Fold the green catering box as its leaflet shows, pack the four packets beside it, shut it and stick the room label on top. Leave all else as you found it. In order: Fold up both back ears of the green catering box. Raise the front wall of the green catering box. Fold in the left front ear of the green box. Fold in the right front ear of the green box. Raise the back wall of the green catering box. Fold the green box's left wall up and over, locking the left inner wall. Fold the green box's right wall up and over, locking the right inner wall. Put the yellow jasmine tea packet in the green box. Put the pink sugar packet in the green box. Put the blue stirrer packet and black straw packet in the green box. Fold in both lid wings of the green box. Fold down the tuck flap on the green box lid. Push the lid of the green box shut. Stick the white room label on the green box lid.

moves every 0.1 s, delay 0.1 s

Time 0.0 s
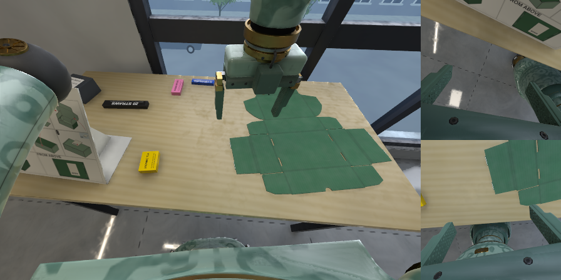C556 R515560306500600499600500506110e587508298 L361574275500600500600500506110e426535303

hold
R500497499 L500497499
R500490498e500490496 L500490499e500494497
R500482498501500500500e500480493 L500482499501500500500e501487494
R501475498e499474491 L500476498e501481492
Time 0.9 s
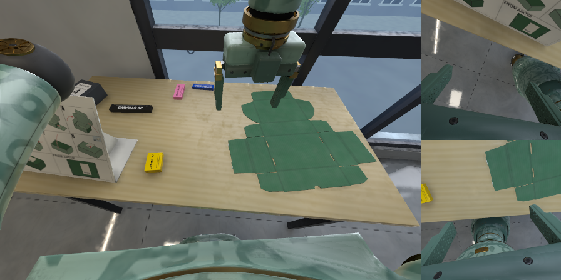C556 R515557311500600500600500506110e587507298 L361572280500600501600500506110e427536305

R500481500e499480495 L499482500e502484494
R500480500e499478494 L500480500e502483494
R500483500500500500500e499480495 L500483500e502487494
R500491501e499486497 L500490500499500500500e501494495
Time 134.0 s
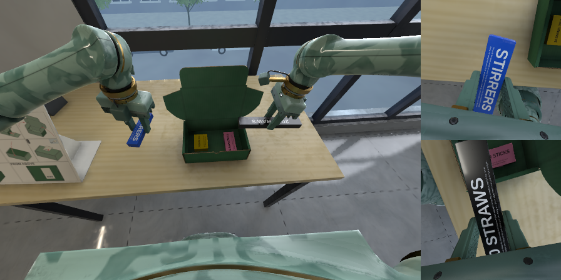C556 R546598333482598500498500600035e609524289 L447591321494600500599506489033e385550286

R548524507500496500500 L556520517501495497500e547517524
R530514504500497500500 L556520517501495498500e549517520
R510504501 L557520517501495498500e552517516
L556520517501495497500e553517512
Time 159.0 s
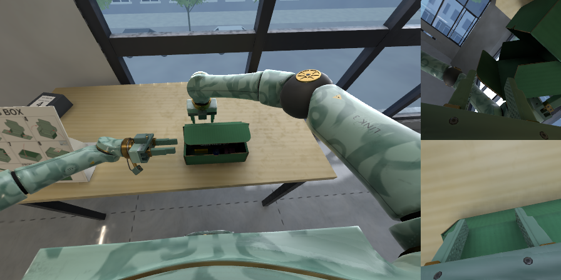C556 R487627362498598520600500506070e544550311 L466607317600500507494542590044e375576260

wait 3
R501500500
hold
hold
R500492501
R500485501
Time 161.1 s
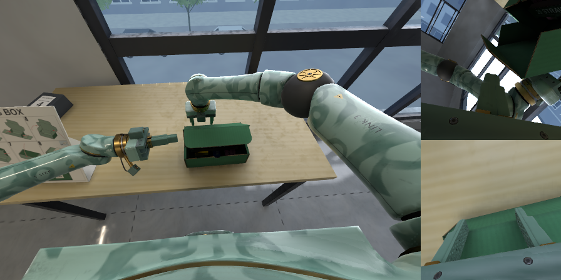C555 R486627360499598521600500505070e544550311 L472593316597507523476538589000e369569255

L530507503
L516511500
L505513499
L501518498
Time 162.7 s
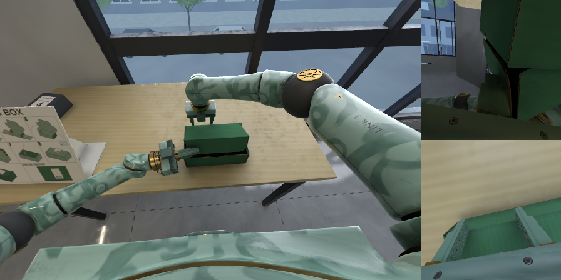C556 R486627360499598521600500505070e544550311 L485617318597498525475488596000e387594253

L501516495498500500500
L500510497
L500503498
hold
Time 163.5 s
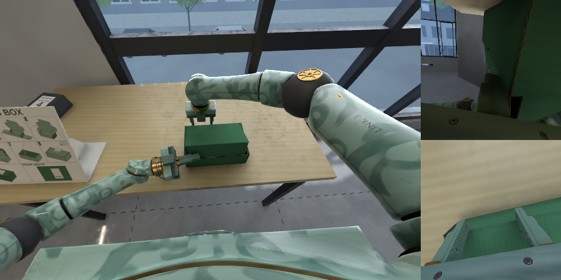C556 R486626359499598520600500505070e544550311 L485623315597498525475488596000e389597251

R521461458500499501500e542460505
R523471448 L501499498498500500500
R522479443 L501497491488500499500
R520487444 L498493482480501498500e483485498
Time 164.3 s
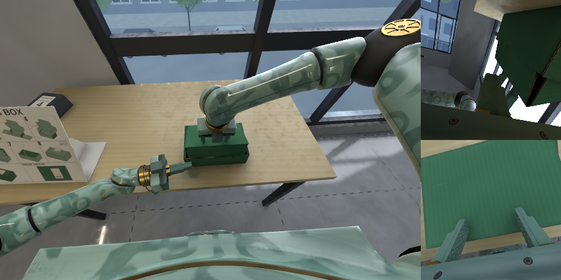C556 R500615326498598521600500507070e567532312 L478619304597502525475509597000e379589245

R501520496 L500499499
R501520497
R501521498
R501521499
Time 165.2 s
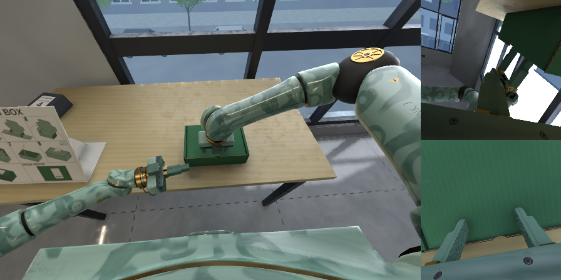C556 R500628325498598521600500507070e565542312 L477619303597501524476508597000e377588243

R502448504 L451475498474486491510
R509456526503500503500 L441470495470483488507
R518481549505501507476 L442470495470483486508
R525495563506502508500 L443470497470483484500e474443474
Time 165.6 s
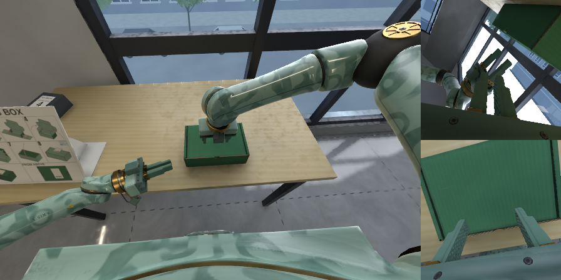C555 R501613330497597523600502507070e571533312 L461610302592501540463539584004e368577233

R526496565507501508460 L443470497471483482505e477431489
R524495563508501508477 L442470496473483480500
R522494558508501507474 L442469496475483478505
R515496537505501505500 L442470497477483477500
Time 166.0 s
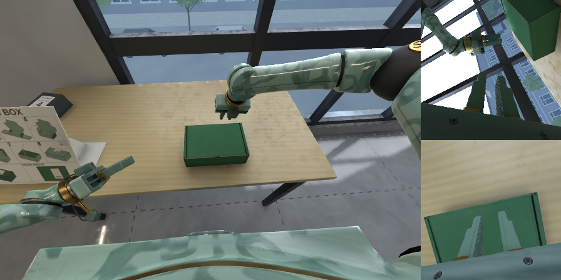C556 R511611357485594531599514505023e581538309 L435597300579502561462579548015e358547227

R506498514 L440470498478482476510
L439469497479482474500
L443471496482483474500
L465482498490489484500
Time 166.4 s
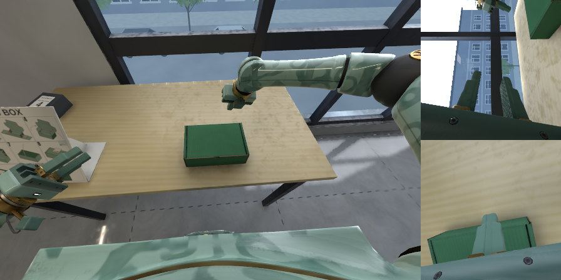C556 R515611366481592535598518505000e583540308 L410584299562501579486599510030e361516236

L487493500497495494500
hold
hold
hold
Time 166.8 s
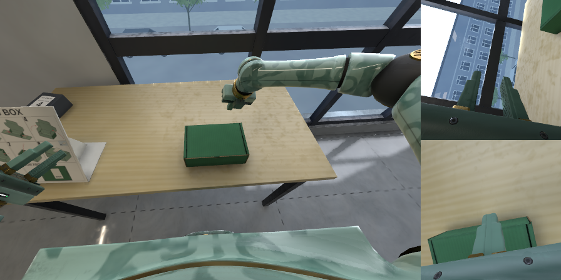C556 R515610366481592536598518505000e583540308 L401579299554500584500600500030e363509237

hold
B500501500
B500504500
B500509499
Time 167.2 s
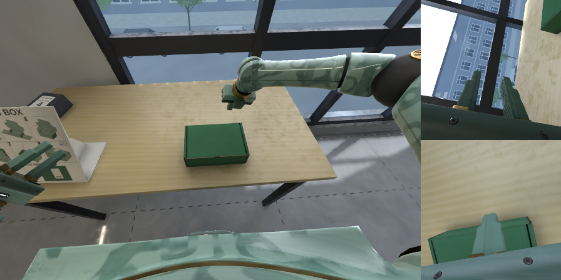C556 R515610366481592536598518505000e583540308 L401579299553500585500600500030e363509237

B501514498
B501519497
B501524496
B501528496
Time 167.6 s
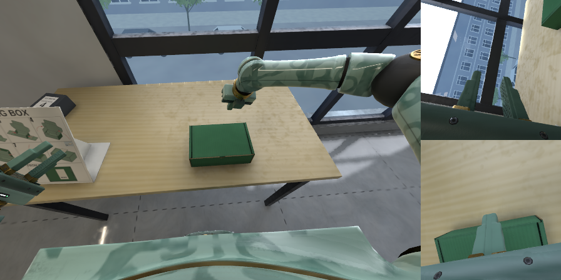C556 R515610366481592536598518505000e584540308 L401579299553500585500600500030e364509236

B501532495
B501535495
B502539494
B502543494
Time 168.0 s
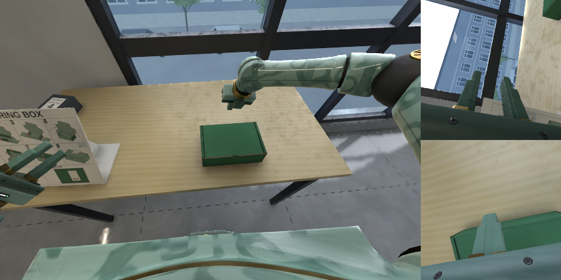C556 R515610366481592536598518505000e585540308 L401579299553500585500600500030e365509236

B502546493
B502549493
B502551493
B502553492
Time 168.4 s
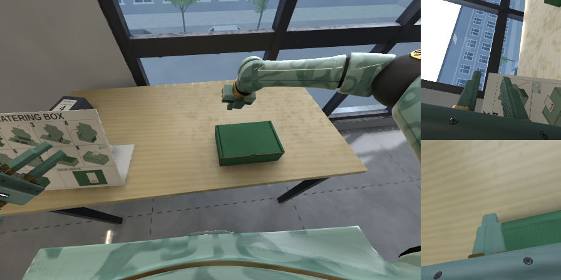C556 R515610366481592536598518505000e586540308 L401579299553500585500600500030e365509236

B502555492
B502556492
B502557492
B503557492
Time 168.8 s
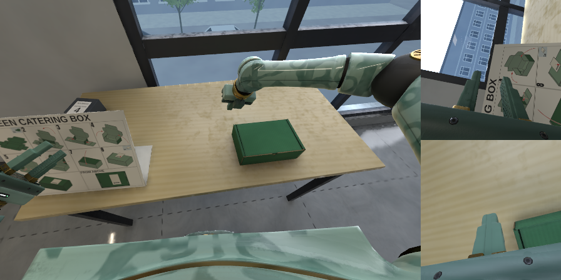C556 R515610366481592536598518505000e586540308 L401579299553500585500600500030e366509236

B503557491
B502557491
B502556492
B502555492
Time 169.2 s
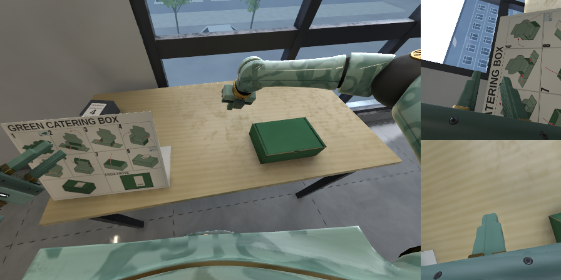C556 R515610366481592536598518505000e586540308 L401579299553500585500600500030e366509236

B502554492
B502552493
B502549493
B502546493
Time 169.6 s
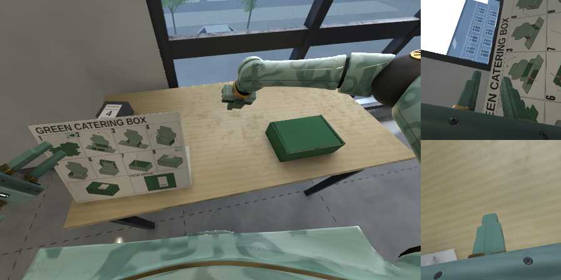C556 R515610366481592536598518505000e586540308 L401579299553500585500600500030e366509236

B502543494
R501500500 B502539495
B501536495
B501532495
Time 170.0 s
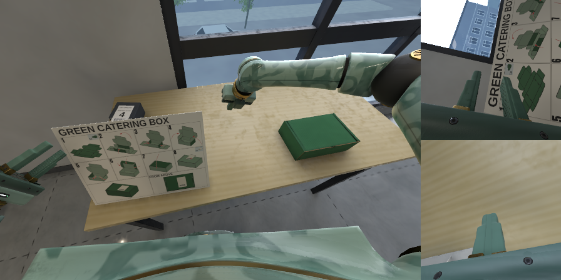C556 R515610366482592536598518505000e585540308 L401579299553500585500600500030e365509236

B501528495
B501524496
B501519497
B501514498
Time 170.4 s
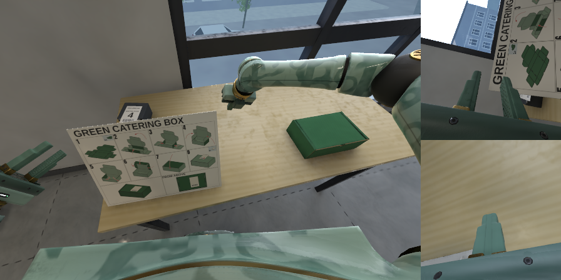C556 R515611366481592536598518505000e584540308 L401579299553500585500600500030e364509236

B500510499
hold
hold
hold
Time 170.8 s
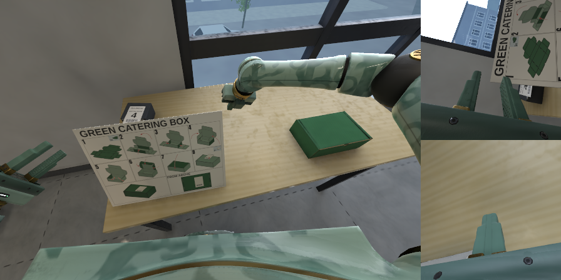C556 R515610366482592536598518505000e584540308 L401579299553500585500600500030e363509237

hold
hold
hold
hold
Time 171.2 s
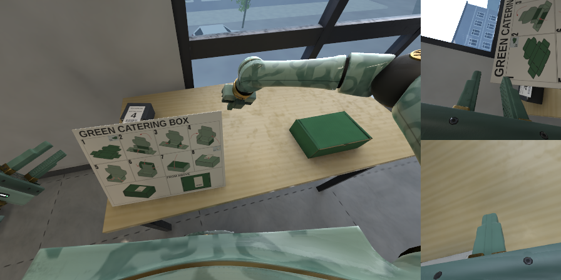C556 R515610366481592536598518505000e583540308 L401579299553500585500600500030e363509237

L497500502
L480504515
L464510528
L466520538
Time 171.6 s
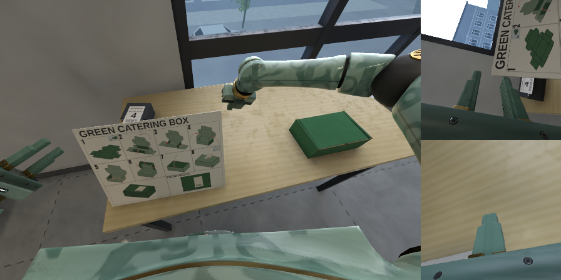C556 R515610366481592536598518505000e583540308 L395581303554500584500600500030e362510237

L477529542500500500500e488546499
L491532538
L501531531
L505532528e502588459
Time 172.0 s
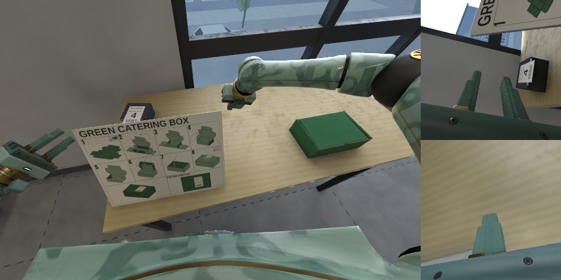C556 R515611366481592536598518505000e583540308 L388593320555499584501600501030e358529235

L507537531e515599469
L514542538e523585501
L517545541e526565524
L518544541
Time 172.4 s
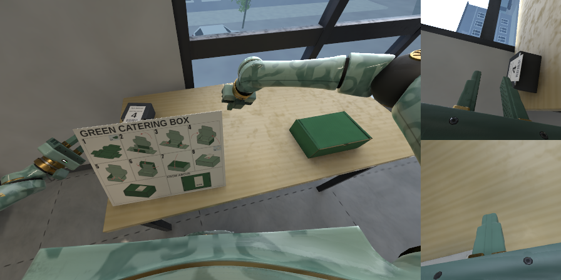C556 R515610366481592536598518505000e583540308 L392609334554499584501600501030e363567226

L515544540
L511540537500500501500
L507524524
L504508508499500501500
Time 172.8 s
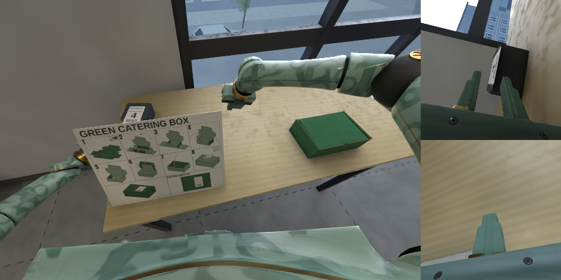C556 R515611366481592536598518505000e583540308 L397627349554499584501600501030e376586243

L501500500
hold
L501499502
L507499510
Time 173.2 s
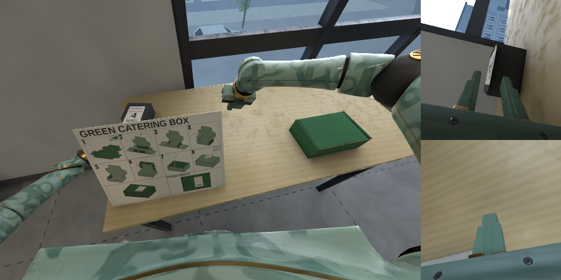C556 R515611366481592536598518505000e583540308 L397628350554500584500600500030e378588245

L513499518
L515499522
L514500521
L510500515500501500500
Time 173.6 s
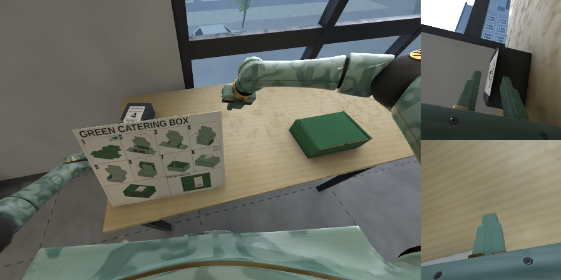C556 R515611366481592536598518505000e583540308 L402628358554500584500600500030e381589251

L507499509
L503499504
hold
hold
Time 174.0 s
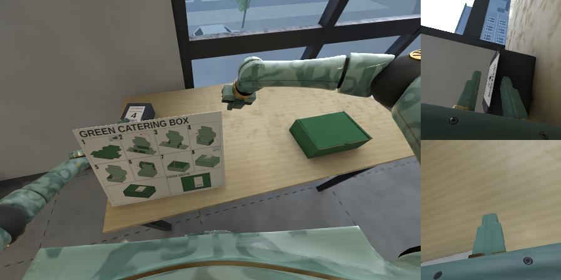C556 R515611366481592536598518505000e583540308 L404628362555500584500600500030e384590255

L500499500500500500470
hold
hold
hold
hold
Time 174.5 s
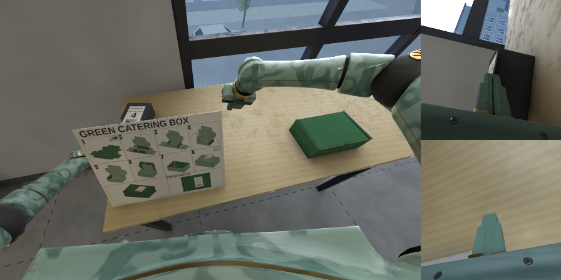C556 R515611366481592536598518505000e583540308 L404628362555500584500600500000e384590255

hold
R502500508 L498485495
R505500515 L495470492
R503499510 L494464490
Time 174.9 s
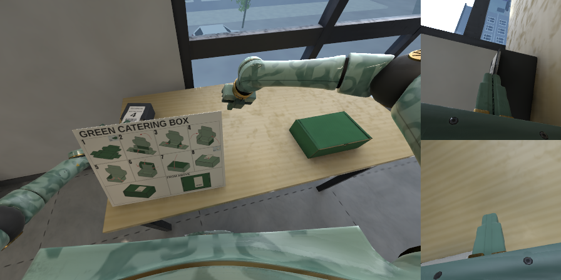C556 R515611368481592536598518505000e583541308 L404625361555500584500600500000e382589254

R501499503501500499500 L493463488
L489462476500501500500
R500499499500500500500 L484460464499503500500
R500499499 L483458458499504500500
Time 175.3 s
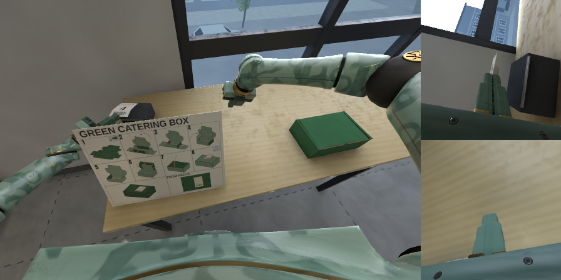C556 R516611371482592536598517505000e581541308 L401610355555501583500600499000e371580243

L484457457500505499500e473446469
L486458457500505499500
L489459458499506500500
L495459457499507500500e493403505
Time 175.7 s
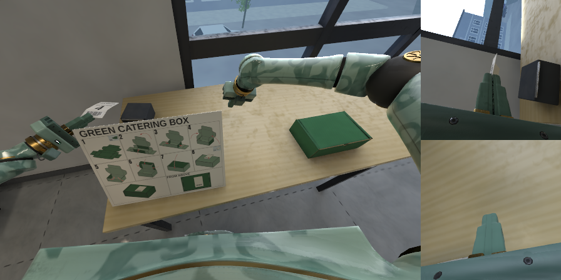C556 R516611371482592536598517505000e582541308 L394591337560502580500600498000e359556229

L498458456499507500500e505405510
L499457454499507500500e514420502
L504459453499508500500e518436493
L512463451498510500500e520447488
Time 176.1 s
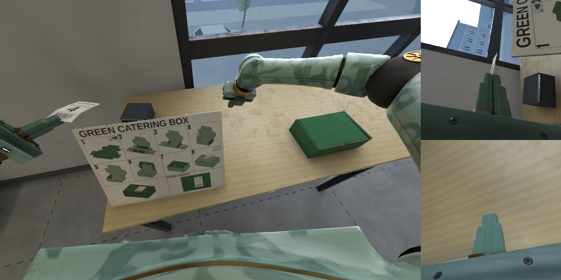C556 R516611370482592536598517505000e582541308 L393574318567505574499600494000e360516231

L519469449498511500500e521456485
L525476447498513500500e521464484
L528483446498514501500e520471484
L525490442498514501500e518477483
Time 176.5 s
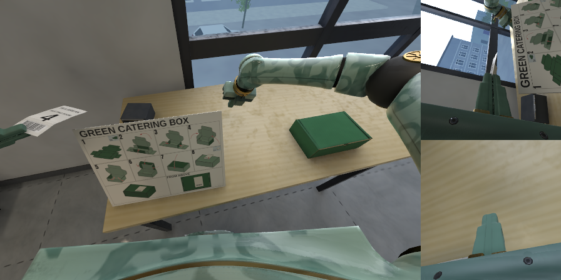C556 R516611371482592536598517505000e582541308 L401561296578509562497599491000e369495225

L520494442498513501500e515483483
L511497461498509500500
L503499485
hold
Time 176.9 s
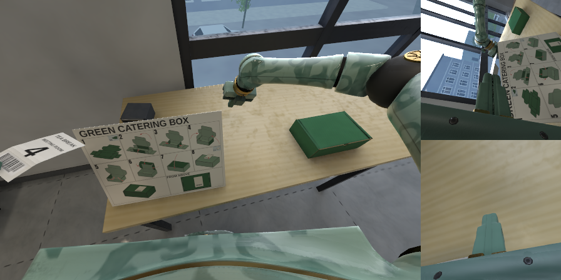C555 R516610371482592536598517505000e582541309 L409558275586512549493599488000e376487219

hold
hold
B500499501
B499496502
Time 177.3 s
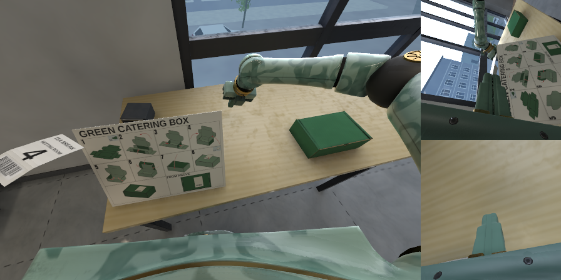C556 R516611371482592536598517505000e582541308 L409558274587512548493599487000e376487218

B497493503
B496490504
B496487506
B495484507
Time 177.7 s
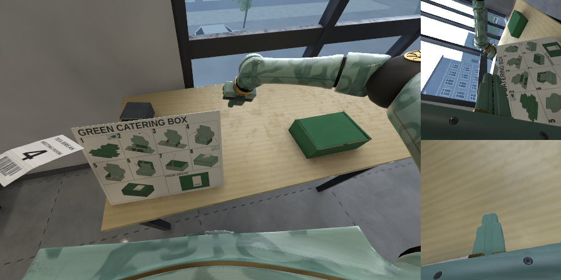C556 R516611371482592536598517505000e582541308 L409558274587512548493599488000e376487218

B494482508
B493479509
L501499499 B492476511
B491473512
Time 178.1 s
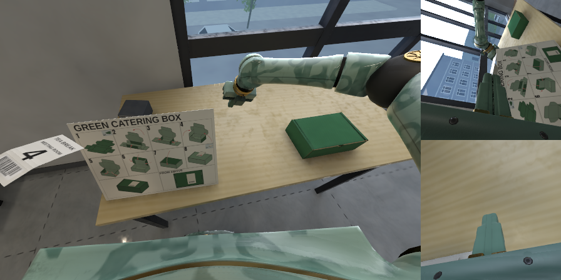C556 R516611371482592536598517505000e582541308 L409558274587512548493599488000e376487218

B490470513
B490468515
B489466516
B488463516
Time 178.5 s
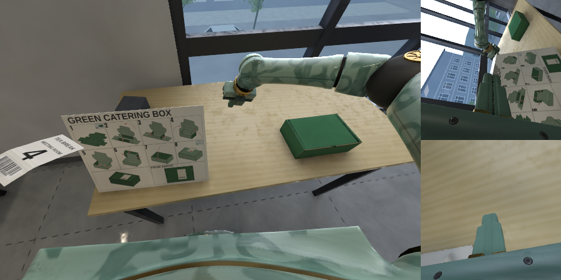C556 R516611371482592536598517505000e582541308 L409558274587512548493599488000e376487218

B487461517
B487459519
B486457520
B486455520
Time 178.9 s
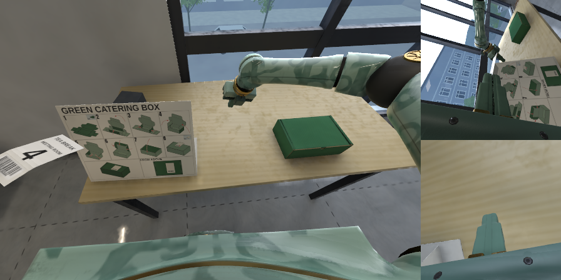C556 R516610371482592536598517505000e582541308 L409558274587512548493599488000e376487218

B485453521
B484452522
B484450522
B484449523
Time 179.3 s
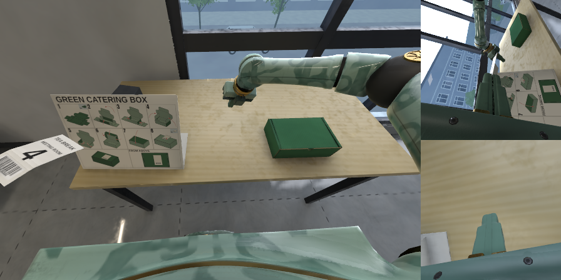C556 R516611371482592536598517505000e582541308 L409558274587512548493599488000e376487218

B484448524
B483447524
B482446524
B482445524
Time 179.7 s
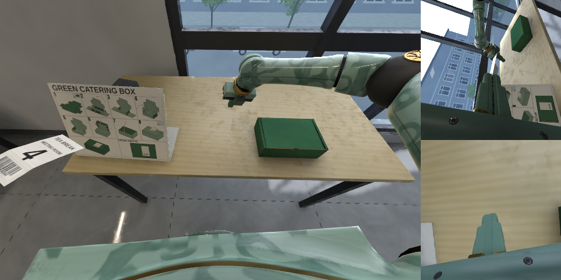C556 R516611371482592536598517505000e582541308 L409558274587512548493599488000e376487218

B483444525
B483444525
B482444525
B482443525
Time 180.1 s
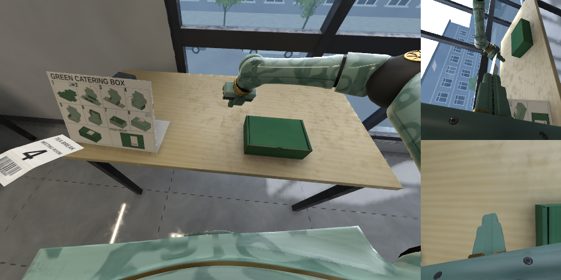C556 R516611371482592536598517505000e582541308 L409558274587512548493599488000e376487218

B482443526
B482444526
B482445525
B483445524
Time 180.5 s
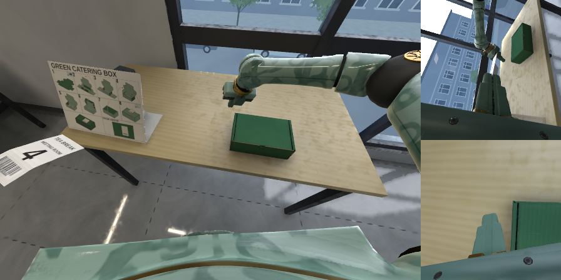C556 R516611371482592536598517505000e581541308 L409558274587512548493599488000e376487218

B483445524
B483446524
B483448524
B484449523
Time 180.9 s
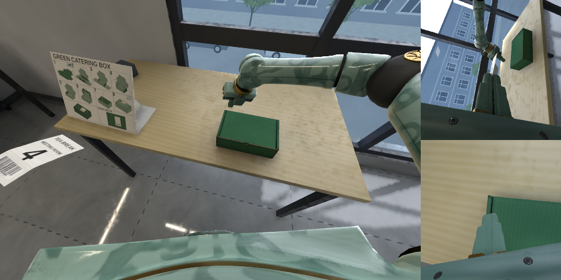C556 R516611371482592536598517505000e581541308 L409558274587512548493599488000e376487218

B484450523
B485451522
B485453521
B485455520
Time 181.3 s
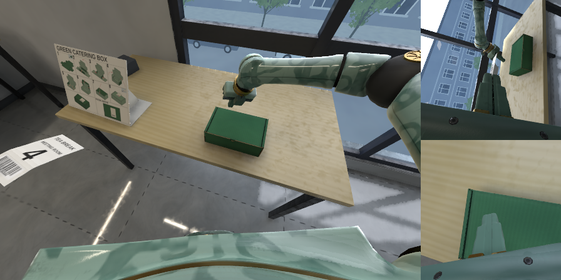C556 R516610371482592536598517505000e582541308 L409558274587512548493599488000e376487218

B486457520
B487458519
B487460518
B488463516
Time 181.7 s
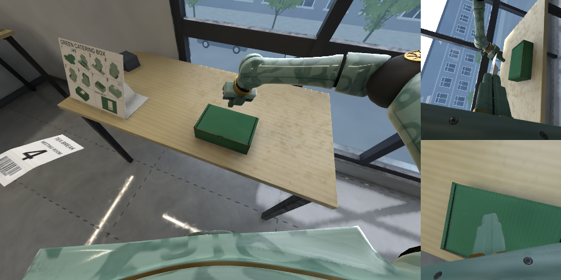C556 R516610371482592536598517505000e582541308 L409558274587512548493599488000e376487218

B489465515
B489468515
B490470514
B491473512
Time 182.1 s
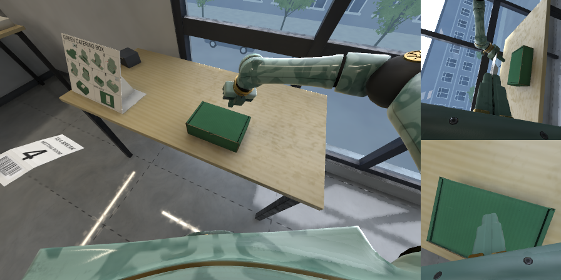C556 R516611371482592536598517505000e582541308 L409558274587512548493599488000e376487218

B492475511
B493478510
B494481509
B494484507
